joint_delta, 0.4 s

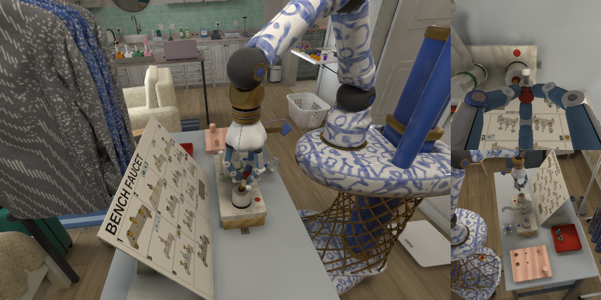R joints -34 25 6 94 -2 62 -27, 428 300 178, -1 0 -100, 37 93 0, 16, tips 0 -16 146, 15 9 146, -14 8 146. Torso joints 519. Base. Camera 446 729 536, 6 -83 -56, -100 -4 -4

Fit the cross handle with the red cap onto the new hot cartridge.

R522500495503500498474485t500508497i489493494m510495495 B500500500
